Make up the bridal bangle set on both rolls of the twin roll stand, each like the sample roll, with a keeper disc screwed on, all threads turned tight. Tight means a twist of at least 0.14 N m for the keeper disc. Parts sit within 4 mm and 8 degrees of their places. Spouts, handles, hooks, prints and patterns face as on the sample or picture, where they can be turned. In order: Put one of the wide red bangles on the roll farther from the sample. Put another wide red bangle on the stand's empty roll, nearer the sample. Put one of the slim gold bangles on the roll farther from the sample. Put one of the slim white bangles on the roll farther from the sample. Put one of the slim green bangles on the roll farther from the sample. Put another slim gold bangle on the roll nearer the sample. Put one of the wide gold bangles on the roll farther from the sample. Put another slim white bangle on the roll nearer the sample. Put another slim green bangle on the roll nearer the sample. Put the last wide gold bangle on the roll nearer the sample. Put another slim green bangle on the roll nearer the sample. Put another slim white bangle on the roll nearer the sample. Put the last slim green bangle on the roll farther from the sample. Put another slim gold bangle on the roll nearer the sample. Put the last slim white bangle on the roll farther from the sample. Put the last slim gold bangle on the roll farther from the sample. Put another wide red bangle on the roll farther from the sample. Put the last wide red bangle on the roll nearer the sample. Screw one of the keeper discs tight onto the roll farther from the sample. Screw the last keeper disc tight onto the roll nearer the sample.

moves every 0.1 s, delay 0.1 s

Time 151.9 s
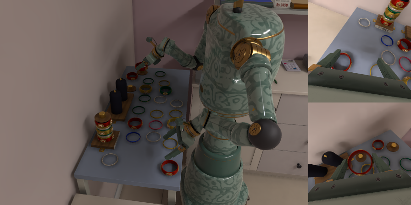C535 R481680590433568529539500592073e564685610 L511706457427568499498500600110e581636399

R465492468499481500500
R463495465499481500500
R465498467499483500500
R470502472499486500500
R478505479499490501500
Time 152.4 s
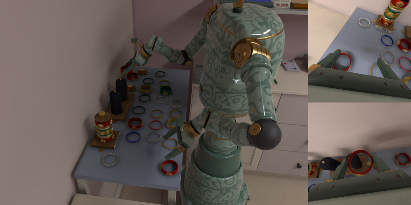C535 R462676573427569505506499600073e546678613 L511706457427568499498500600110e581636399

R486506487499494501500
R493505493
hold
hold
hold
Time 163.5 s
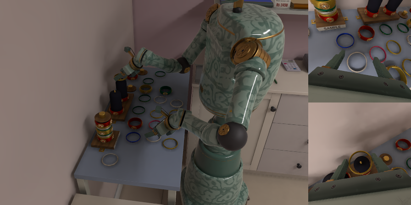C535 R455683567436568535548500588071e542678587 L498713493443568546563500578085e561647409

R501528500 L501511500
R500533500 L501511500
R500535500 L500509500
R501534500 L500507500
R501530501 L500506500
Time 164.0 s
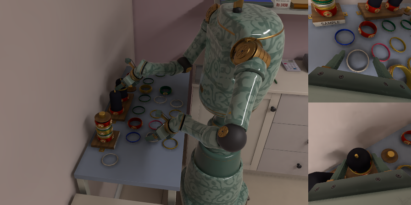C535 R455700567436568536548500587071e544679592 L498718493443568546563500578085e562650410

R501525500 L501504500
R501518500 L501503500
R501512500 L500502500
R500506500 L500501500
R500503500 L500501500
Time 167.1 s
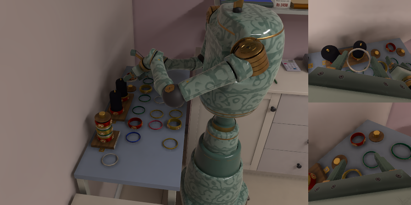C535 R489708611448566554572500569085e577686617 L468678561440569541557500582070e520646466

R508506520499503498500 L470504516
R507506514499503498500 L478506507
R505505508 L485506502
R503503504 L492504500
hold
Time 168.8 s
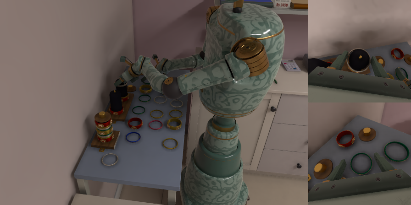C535 R492717620452568555575500566085e582684624 L455693569440568541556500583070e520648481

R500506500 L501528499
R501505499 L500523499
R501503499 L501517500
R500502500 L501511500
R500501500 L501506500
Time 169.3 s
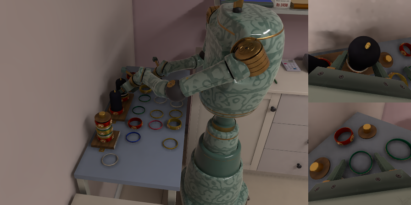C535 R492721619452568555575500566085e582684624 L455706569440568541556500583070e524653485

R500501500 L500503500
L500501499
hold
hold
R501500500500500500479 L500500500500499500515
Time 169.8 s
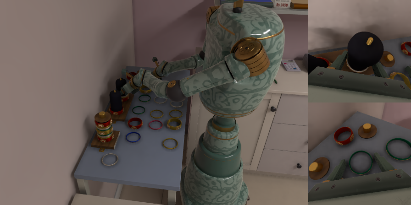C535 R492721620452568555575500566085e581684625 L456708569440568541556500583070e524653485

hold
hold
hold
R500498500 L501499499
R499492499 L505497497
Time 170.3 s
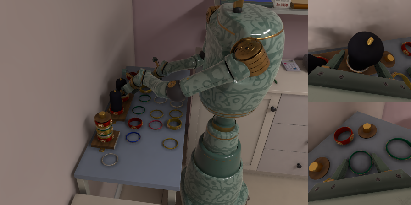C535 R492721620452568555575500566070e582683625 L456708569439568541555500583085e524654485

R498483497500500500490 L511496493
R495474492500499500500 L516495490
R492467486500497500500 L520495487500501501500
R486462478500495500500 L524495484501501502500
R481460472500494500500 L528495482502501503500
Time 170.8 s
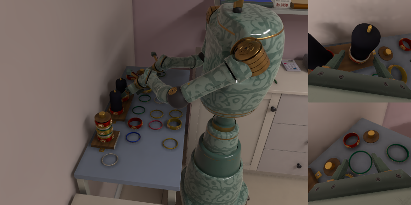C535 R489709615450569553573500568070e579685621 L463706564439567541556500583085e525656477

R478460468500493500500 L532495480503502504500
R477462465500492501500 L535496478503502504500e519517464
R476465463500492501500 L536498478502502504500
R475467462500491500500 L536500478501502503500
R474470461500491500500 L536503477500503500500
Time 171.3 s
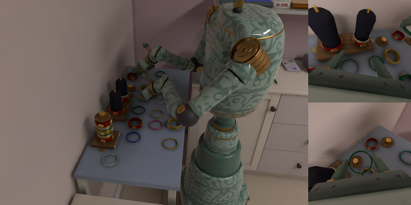C535 R476688597443568546563500578070e563686607 L481704552436561546559500581085e533664458

R473473458500492500500 L536505477499503497500
R471480456500493500500 L533507479498502496500
R471487456500493501500 L529509482497502496500
R475496463499494501500 L524509486497502497500
R481504471499495500500 L520509489497501497500
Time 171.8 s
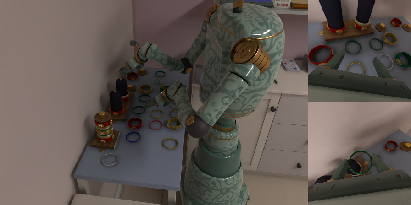C535 R461677575438568538552499585070e545680591 L498707540441565547562500579085e541666444

R487507480 L514508491
R492506487 L509506495499501499500
R496504494499499501500 L505504497
L502502499500500499500
hold
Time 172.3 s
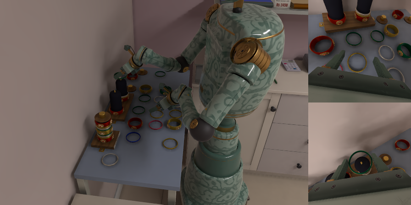C535 R455680567436568535549500587070e540677588 L503711537443568546563500578085e544666440

hold
R501504500 L500502500
R501508501 L500506500
R500514501501500500500 L500509500
R500519501 L501509500
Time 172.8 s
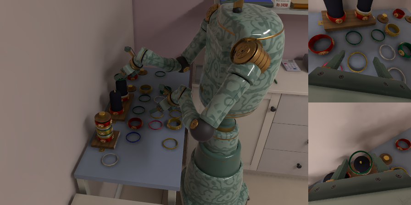C535 R455683567436568535548500588070e541677589 L503713537443568546563500578085e545667440

R500525500 L501510500
R501528500 L500511500
R501530501 L500510500
R501529500 L500507500
R500526500 L501505500
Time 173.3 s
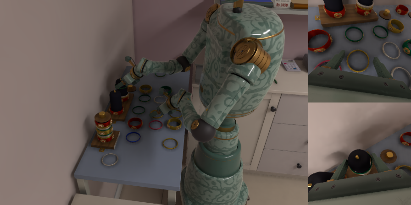C535 R455697567436568536548500588070e543679593 L503718537443568546563500578085e546668441

R501522500 L501505500
R501515500 L500504500
R501510500 L500502500
R500506500 L501501500
R500503500
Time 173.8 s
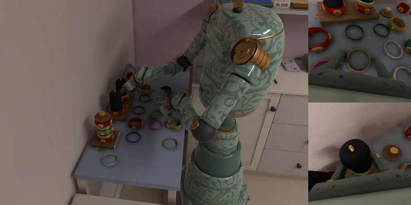C535 R455706567436568535548500588070e544679595 L503720537443568546563500578085e546669441

hold
L500500500
R501499500500500500515 L500500500500500500479
hold
R500500500
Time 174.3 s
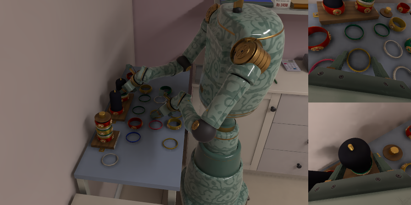C535 R456707567436568535548500588085e544679596 L503720537443568546563500578071e546669441

hold
R504499498
R510496496 L500500500499500500490
R518494494 L500496500
R526492494e516508499 L499489500
R533493501e522510505 L496480500
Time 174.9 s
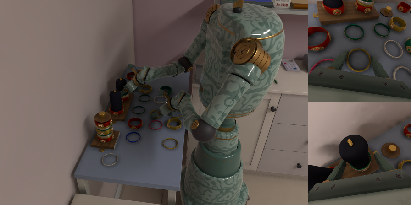C535 R460706565436568535548500588085e547681595 L503720537443569546563500578071e546669441

R538495514 L492472501
R535499527499501498504 L485466501500499500500
R528502538498501495500 L478461501500498500500
R522506543496500491500 L472459501
R519509543494500487500 L469461502500498500500
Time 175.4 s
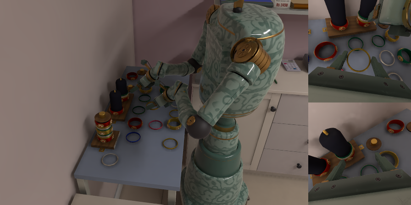C535 R477704574438571534548500587089e561686603 L497704537442568545562500579071e540663441

R518511538493500487500 L466462502
R516511530494500489500 L464464501500498501500
R513511521496501492500 L462467500501497500500
R509509513498501494500 L460469500
R506506507499500496500 L457475501500498500500
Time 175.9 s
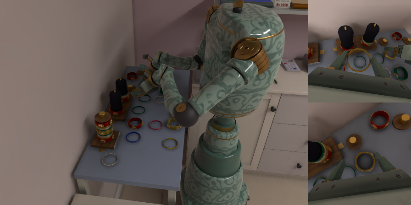C535 R486710592453585525548500588089e570686614 L478685538441568543559500581071e528651444

L454484501500498501500
R501501501 L456492501500498501500e489491516
L464500500e493497515
L474506500500499500500
L483506499
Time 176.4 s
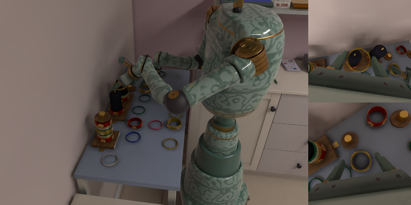C535 R488711594456587524548500588089e572686615 L455678539440568541556500583071e521643451

L491505500
hold
hold
hold
hold
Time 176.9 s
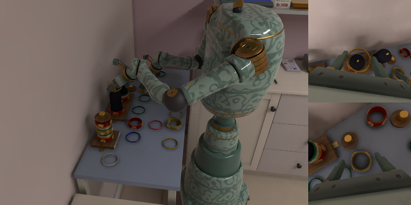C535 R488711594456587524548500588089e572686615 L450680539439568541556500583071e520643454

R500503500 L500504499
R500507499 L501510499
R500508499 L501516500
R500508500 L501522500
R500508501 L501528500
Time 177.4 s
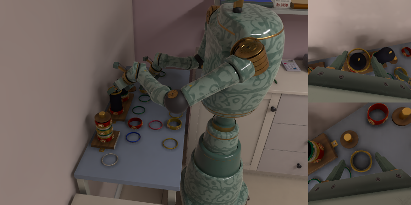C535 R488714594456587524548500588089e572686616 L450685539439568541556500583071e521645454

R501508500 L501533500
R501507499 L501534500
R500507500 L501534499
R500506500 L501531500
R500504500 L500525500
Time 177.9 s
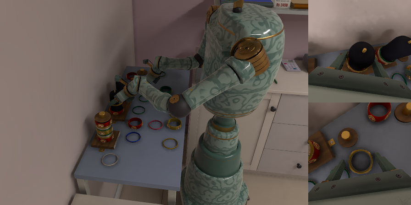C535 R488719594457587524548499588089e572685617 L450703539439568541556500583071e524652457

R501503500 L501518499
L501512499
R500501500 L501507500
hold
R500500500
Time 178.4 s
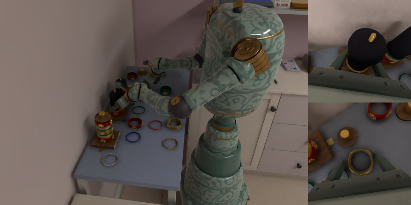C535 R488720594456587524548500588089e572685618 L450710539439568541556500583071e526656460

R501500500500501500479 L500500500500500500514
hold
hold
hold
R500498500 L502499500
R500493500500500500492 L507497497
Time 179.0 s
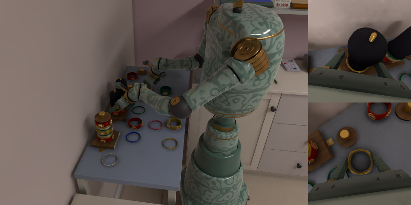C535 R488720594457587525549500587074e572685617 L450710539439568541556500583085e526656460

R499487499 L515495493
R498481497 L525493491500502500500
R496476496500501500500 L534492493499504499500
R493471494500502500500 L545493498498509498500
R490467491500503500500 L552494504498515497500e509498476
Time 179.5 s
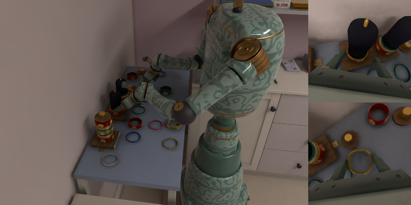C535 R487712593457587525549500587073e570686614 L461708536441569542558500581085e529657451

R488465489500504500500 L552496510497518496500
R486464487500504500500 L550498514497519496500
R484464486500504500500 L547499517498519497500
R483465485500504500500 L545499520498519498500
R481466483501505501500 L543499521499520499500
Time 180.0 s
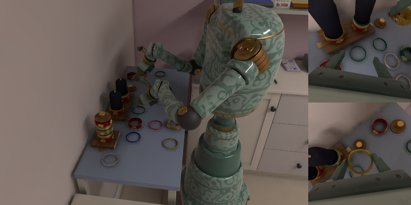C535 R480694587459587527555500584073e558686595 L487706541459573554580500560085e532654442

R479469481501505501500 L543500521500520500500
R475474479500505500500 L544501521502520500500
R474480477500504500500 L544502522503519500500e499503506
R474487477500503501500 L546503523503519500500e500506508
R476494479500503501500 L547504522504518500500e501508510
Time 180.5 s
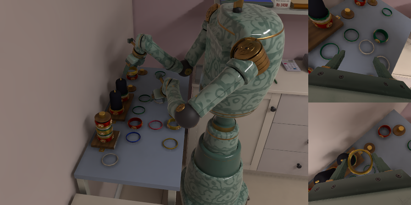C535 R467679577462587531562499578073e542676577 L511706551481573566596500528085e530654444

R480500483 L542506519504515500500
R484503486499501501500 L534508515503511500500
R488505490499501501500 L523507510502507500500
R492505493 L515506506501505500500e499501505
R496503496500500500500 L507504502e498499503
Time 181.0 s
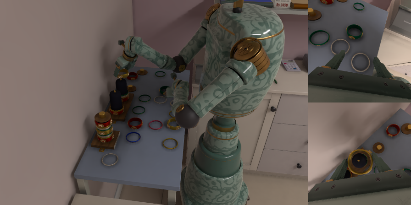C535 R457678568462587533565500576073e534669575 L531710560497569573600500504085e531658449

R499501499 Le499499501
L501500500
hold
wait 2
R500503501 L501502500e499499501
R500507501 L502505500e498498501
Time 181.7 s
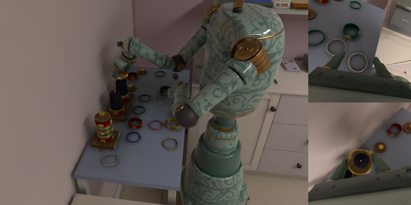C535 R455679567462587532565500576073e533669575 L533711561499568573600500502085e531658449

R500513501 L502508500e498499502
R500517500 L501510500e498500502
R500522500 L500511500e499500503
R500526500 L501511499e499500503
R501528500 L501510500e499499503
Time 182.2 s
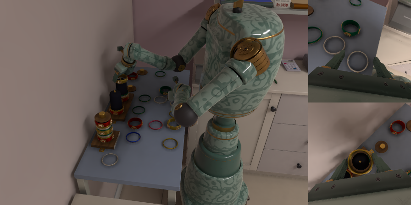C535 R455687568462587533565500576073e534671579 L533715561499568573600500502085e530657451

R501527501 L500508500e498499503
R500523500 L500505500e499500502
R500520500 L501504500e500501501
R501514500 L501503500
R501509500 L500503500
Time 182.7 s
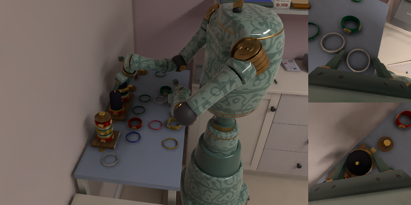C535 R455701568462587533565500576073e536673585 L533719560499568573600500502085e530657452

R500505500
R500502500
L501500500
R501499500500500500516 L501500500501500500479
hold
